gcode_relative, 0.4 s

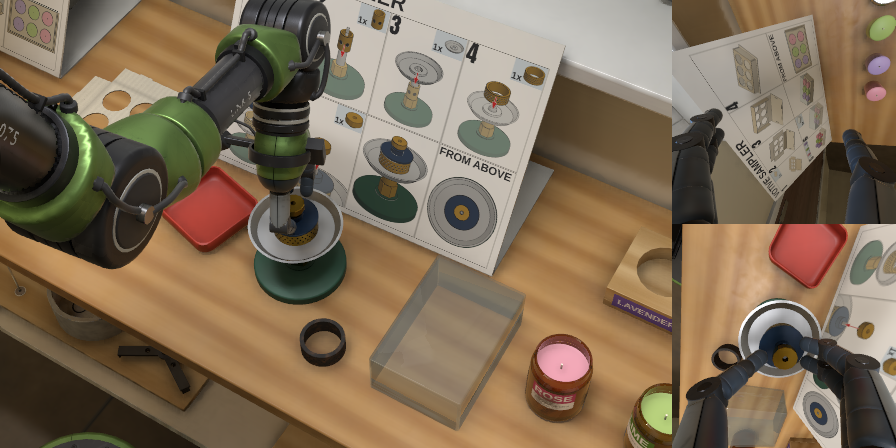R 472 -50 128, 9 8 -99, 76 64 12, 35, tips 0 -27 145, 12 25 146, -12 25 147. L 383 547 280, 35 29 -89, -94 11 -33, 126, tips 0 75 145, 12 -74 147, -12 -74 147. Base. Camera 39 -726 1154, 35 48 -80, 77 -64 -4

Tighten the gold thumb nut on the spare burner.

T1 G91 G1 X2.3 Y-0.5 Z0.3 A0.0 B-0.1 C50.1 S34.7
